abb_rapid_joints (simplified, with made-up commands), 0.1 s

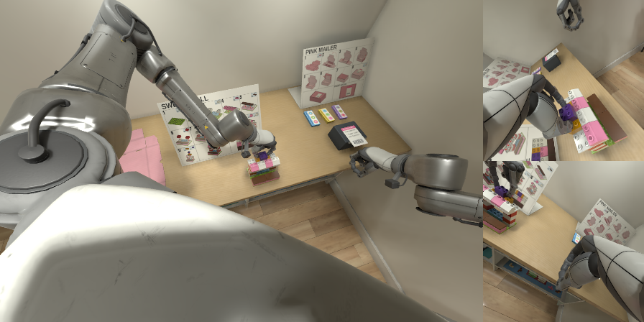R joints 72 77 -114 123 13 -23 75, 532 -253 162, 0 0 -100, 78 63 0, 0, tips 19 46 122, 19 59 123, 7 47 73, -11 45 66. L joints 77 54 -121 126 0 -38 94, 477 89 130, 0 -1 -100, -68 73 0, 18, tips 15 -27 134, 19 -74 135, 7 -49 67, -11 -47 60. Torso joints 821. Base. Head 24 61. Camera 116 26 722, 44 20 -88, 41 -91 0
T_ROB_R: MoveAbsJ [72.4,77.0,-114.0,123.4,13.3,-22.7,74.7], v10, fine, tool0;
T_ROB_R: g_MoveTo 0.0;
T_ROB_R: Set_thumb [18.9,45.8,121.8];
T_ROB_R: Set_index [19.5,58.9,122.8];
T_ROB_R: Set_middle [7.3,47.4,73.3];
T_ROB_R: Set_ring [-10.6,44.6,65.8];
T_ROB_L: MoveAbsJ [77.1,54.4,-121.4,126.3,-0.3,-38.2,93.6], v10, fine, tool0;
T_ROB_L: g_MoveTo 18.0;
T_ROB_L: Set_thumb [14.8,-27.1,133.6];
T_ROB_L: Set_index [18.5,-74.0,135.4];
T_ROB_L: Set_middle [7.4,-48.6,67.5];
T_ROB_L: Set_ring [-10.8,-46.7,60.4];
Set_torso [821.3];
Set_base [0.0,0.0,0.0];
Set_head [23.9,61.1];

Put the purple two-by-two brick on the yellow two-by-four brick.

T_ROB_R: Set_thumb [18.9,46.3,121.9];
T_ROB_R: Set_index [20.3,57.9,122.7];
T_ROB_R: Set_ring [-10.6,44.6,66.4];
T_ROB_L: MoveAbsJ [77.3,54.6,-121.4,126.5,-0.1,-38.2,93.6], v10, fine, tool0;
T_ROB_L: g_MoveTo 21.3;
T_ROB_L: Set_thumb [14.8,-24.6,133.7];
T_ROB_L: Set_index [18.9,-76.5,135.2];
T_ROB_L: Set_middle [7.4,-48.3,67.8];
T_ROB_L: Set_ring [-10.7,-46.8,60.4];
